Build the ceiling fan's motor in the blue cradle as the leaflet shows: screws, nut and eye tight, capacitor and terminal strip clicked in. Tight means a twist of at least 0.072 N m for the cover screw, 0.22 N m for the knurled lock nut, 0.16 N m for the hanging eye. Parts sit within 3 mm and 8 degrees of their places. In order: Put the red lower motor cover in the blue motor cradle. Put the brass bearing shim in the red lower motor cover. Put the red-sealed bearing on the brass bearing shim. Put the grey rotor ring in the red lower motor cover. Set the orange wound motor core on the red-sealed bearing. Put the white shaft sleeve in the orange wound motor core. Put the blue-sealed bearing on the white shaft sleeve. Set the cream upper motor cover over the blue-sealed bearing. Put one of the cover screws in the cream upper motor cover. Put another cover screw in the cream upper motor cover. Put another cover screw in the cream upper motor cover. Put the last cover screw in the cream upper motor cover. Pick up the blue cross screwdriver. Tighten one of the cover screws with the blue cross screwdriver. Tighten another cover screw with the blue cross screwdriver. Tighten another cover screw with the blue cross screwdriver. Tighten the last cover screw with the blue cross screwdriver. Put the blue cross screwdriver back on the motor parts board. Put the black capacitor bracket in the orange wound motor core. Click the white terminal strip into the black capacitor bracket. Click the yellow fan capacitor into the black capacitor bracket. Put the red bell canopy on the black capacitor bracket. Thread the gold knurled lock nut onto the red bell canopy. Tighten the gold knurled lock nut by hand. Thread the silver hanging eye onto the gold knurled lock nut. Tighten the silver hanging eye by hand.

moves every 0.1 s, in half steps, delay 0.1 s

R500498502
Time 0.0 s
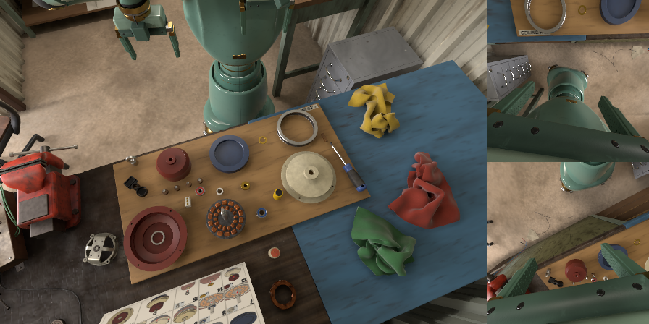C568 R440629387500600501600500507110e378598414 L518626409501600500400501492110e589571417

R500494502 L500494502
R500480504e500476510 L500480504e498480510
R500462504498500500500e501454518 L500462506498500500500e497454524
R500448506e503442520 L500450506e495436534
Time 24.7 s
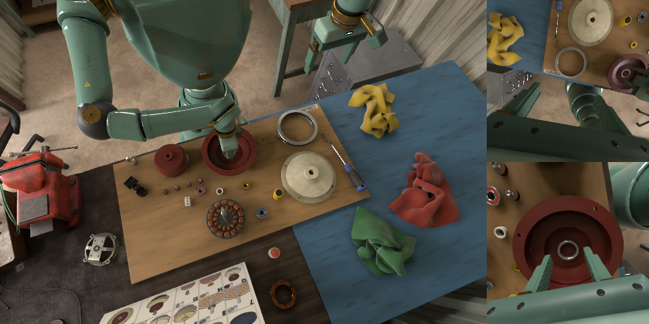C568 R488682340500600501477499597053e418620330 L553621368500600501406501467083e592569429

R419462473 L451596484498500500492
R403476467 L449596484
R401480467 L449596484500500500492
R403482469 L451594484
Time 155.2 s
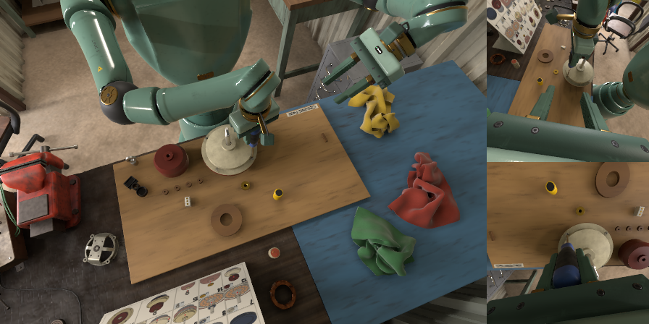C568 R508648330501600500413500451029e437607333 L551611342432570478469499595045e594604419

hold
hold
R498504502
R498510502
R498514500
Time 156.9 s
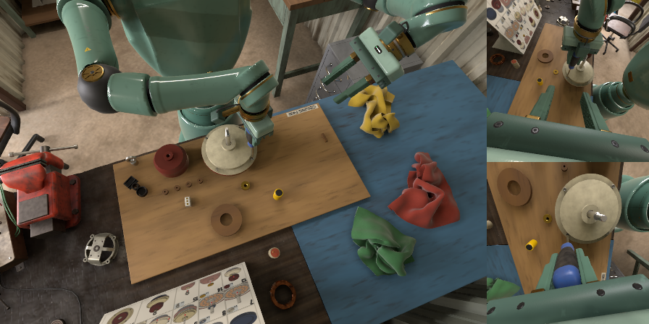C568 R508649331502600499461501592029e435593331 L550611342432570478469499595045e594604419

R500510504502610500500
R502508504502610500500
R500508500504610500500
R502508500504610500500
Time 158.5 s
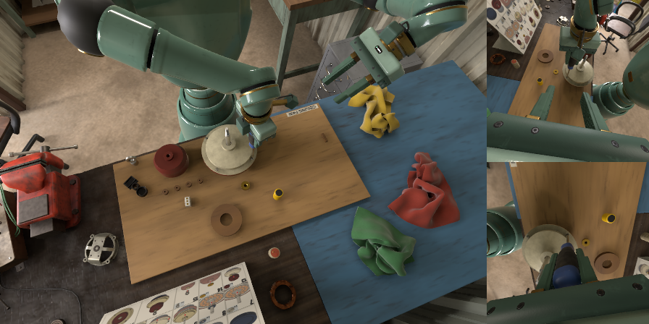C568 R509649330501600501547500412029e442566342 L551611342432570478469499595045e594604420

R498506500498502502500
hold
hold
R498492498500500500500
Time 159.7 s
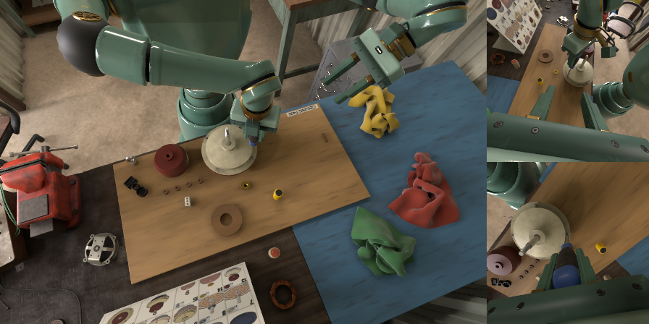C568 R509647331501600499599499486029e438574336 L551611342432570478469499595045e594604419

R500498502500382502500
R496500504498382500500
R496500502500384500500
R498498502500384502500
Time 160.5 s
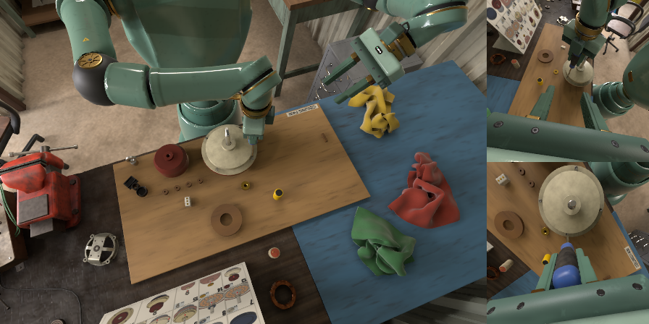C568 R508647332501600499499501600029e435589332 L551611342432570478469499595045e594604420

R500498498500382502500
R500498498498384502500
R498500498498382500500
R498498498498382500500
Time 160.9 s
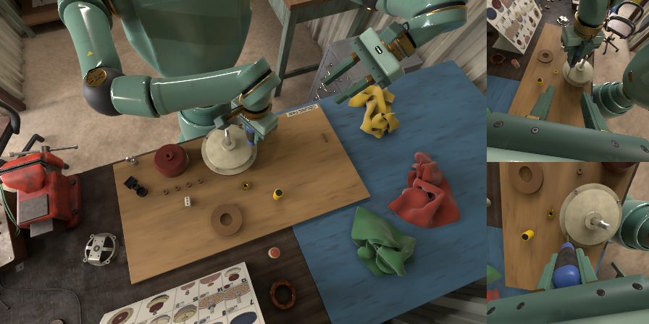C568 R507647331500600500424500565029e435597332 L551611342432570478469499595045e594604420

R498498498498384500500
R502498498498382500500
R502500500498390500500
R500502500498422500500
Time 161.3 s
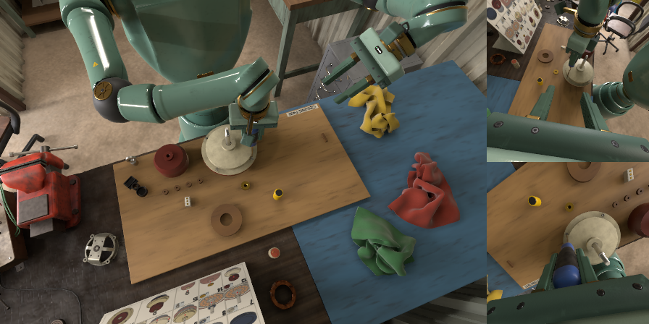C568 R507647331501600500401501484029e436605332 L551611342432570478469499595045e594604420

R500504498500460500500
R500502500500486500500
hold
hold
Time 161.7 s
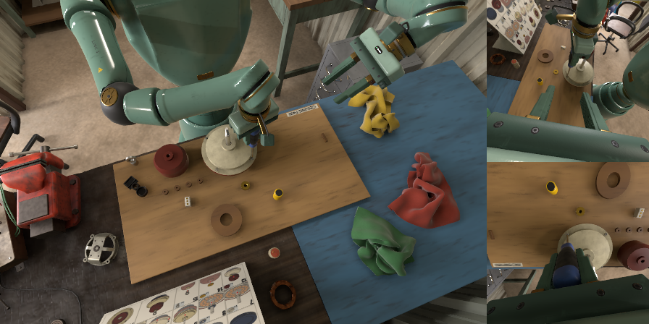C568 R507648330501600500414501449029e437608333 L551611342432570478469499595045e594604420

hold
R498502500
R498508500
R500514502
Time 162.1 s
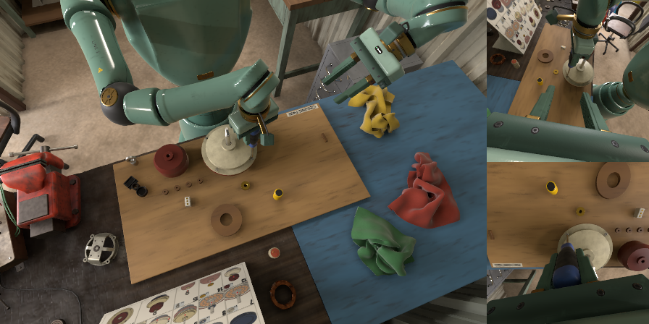C568 R507648330501600500414501449029e437608333 L551611342432570478469499595045e594604420

R500516502
R500518500500522502500
R498518502500562502500
R496516502502592500500
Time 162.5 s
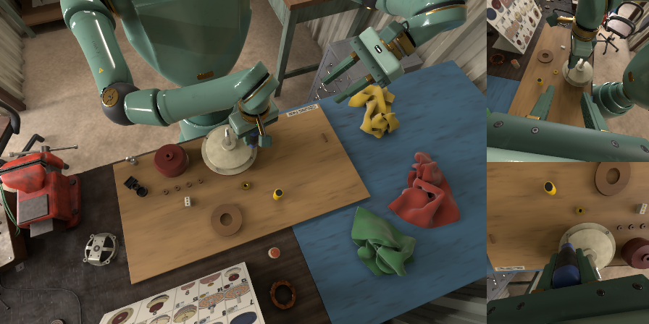C568 R508650331501600499409501459029e437609333 L550611343432570478469500595045e594604420

R496514502502600500500
R498512500504602502500
R498512504502604502500
R498512504502606502500
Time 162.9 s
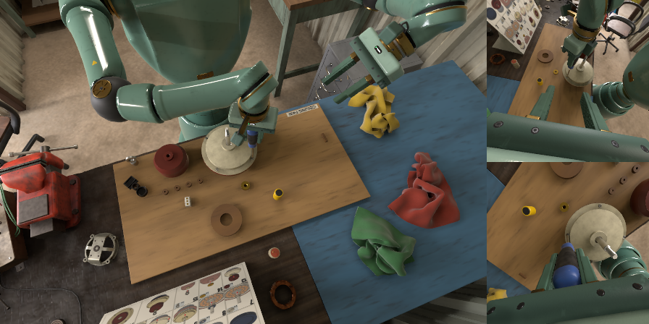C568 R507650331501600499404502529029e435603332 L551611342432570478469499595045e594604420

R496512506502604500500
R498512504504604500500
R500512504504604502500
R502510504504604502500
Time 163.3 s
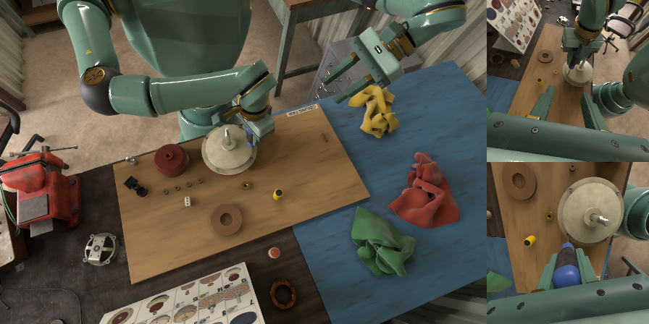C568 R508649331502600498450502587029e435596331 L550611342432570478469499595045e594604420

R500510504504602500500
R500512502504604500500
R500510502504604500500
R500510502504604500500
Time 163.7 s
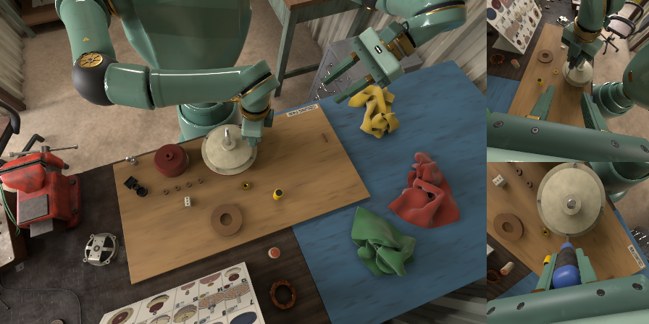C568 R508649332501600499522501597029e436589332 L550611342432570478469499595045e594604420

R502510504502602500500
R502510502502596500500
R502510502502586500500
R502510500502574500500
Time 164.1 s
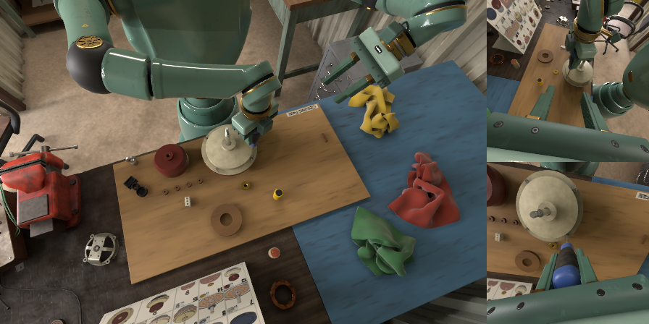C568 R509649332501600499581500559029e437582334 L551611343432570478469499595045e594604420

R500510500502570500500
R498510500502572498500
R498508498502572498500
R500508498502572500500
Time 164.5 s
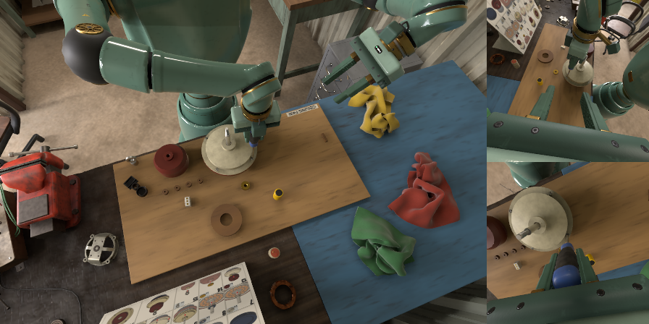C568 R509649331501600499599499512029e438577335 L551611342432570478469499595045e594604420

R500508500500570500500
R498508500500572500500
R498508498500572500500
R498508498500562500500
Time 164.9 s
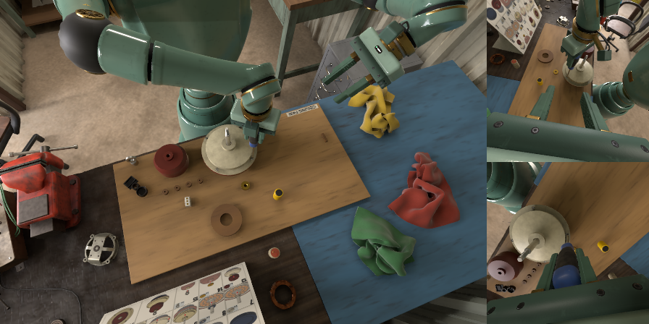C568 R509649331501600499593498462029e439573337 L551611343432570478469499595045e594604420

R500500500500474500500
hold
hold
hold
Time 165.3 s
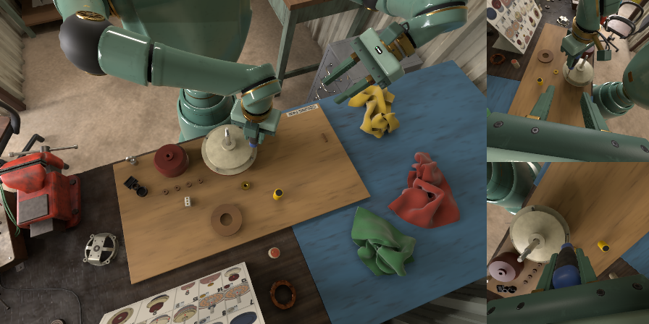C568 R509649331501600500594499467029e439573337 L551611342432570478469499595045e594604420

hold
R500500502498510500500
R500498498500518500500
R500488500500514500500
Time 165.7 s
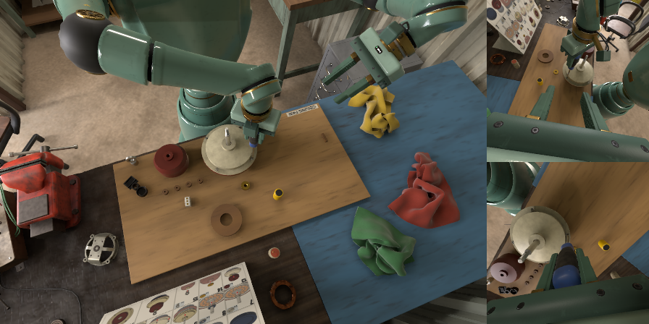C568 R509649331501600499593499463029e439573338 L551611342432570478469499595045e594604420

R500474502
R498460508498496500500
R494454510500486500500
R494466514500450500500
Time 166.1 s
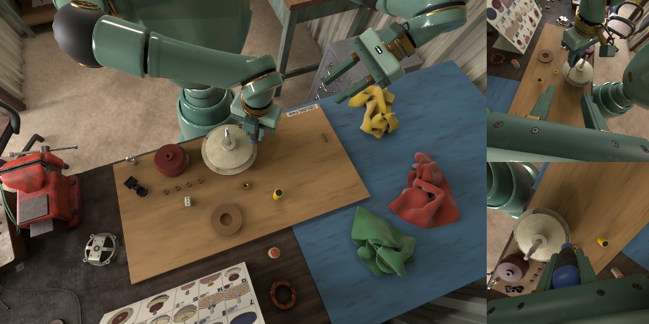C568 R509643332501600499592498461029e439569338 L551611342432570478469499595045e594604420

R494482514500412500500
R494494514500392500500
R495496516498388500500
R495498520498388500500
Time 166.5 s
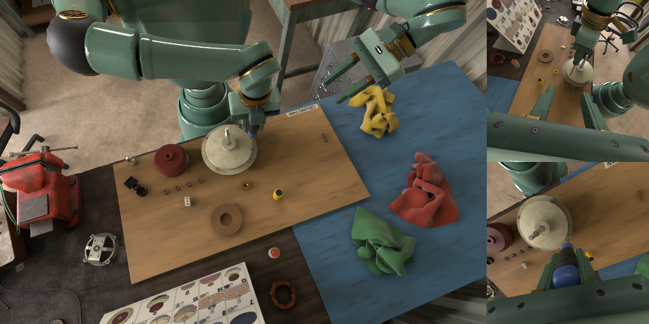C568 R508640335502600499594498534029e435574335 L551611342432570478469499595045e594604420

R495498518500390500500
R493500520500388500500
R493502522498388500500
R493502522498388500500
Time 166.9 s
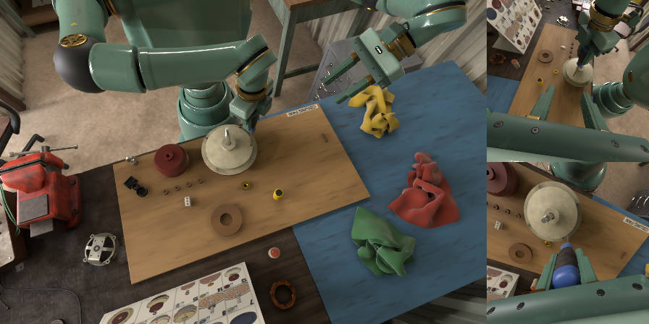C568 R507640339503600501549498587029e434580333 L551611342432570478469499595045e594604420

R493500522498388500500
R493500522498388500500
R495500522498390502500
R495500522498390502500
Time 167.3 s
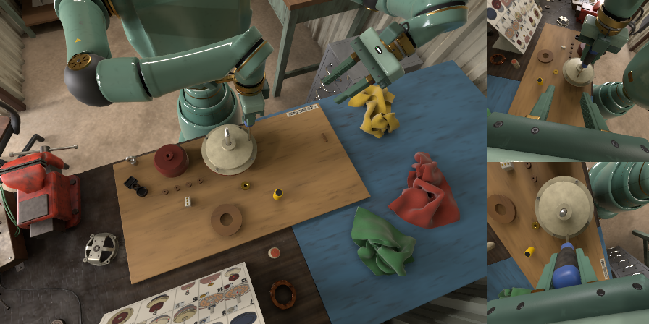C568 R505640343502600501470500595029e433588331 L551611342432570478469499595045e594604420

R493502520500388500500
R491502520500388500500
R491500522498388500500
R493500522498390500500e508542504
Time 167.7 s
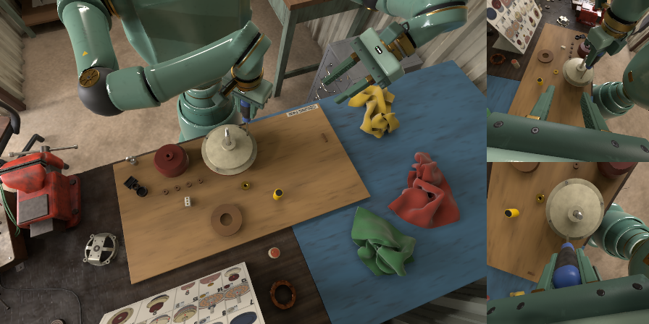C568 R504640347501600502410500543029e434595331 L551611342432570478469499595045e594604420

R493500522498390500500e510546506
R491500518500388500500e510544508
R491500520498388500500e508528508
R491502522498388500500e504510504
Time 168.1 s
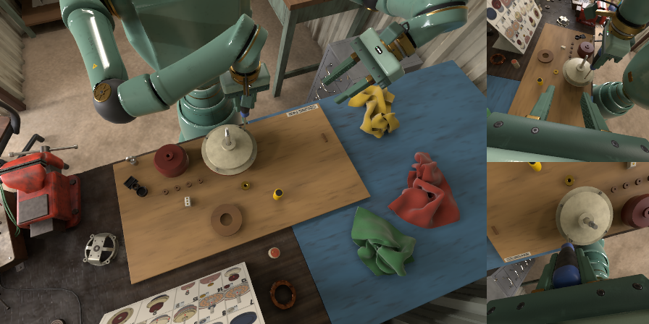C568 R502641352500600501411501455029e436606332 L551611342432570478469499595045e594604420

R493502522498388500500e502502502
R493502516500388500500e502502500
R493502516500388500500e500500500
R492504514500390500500e500502500
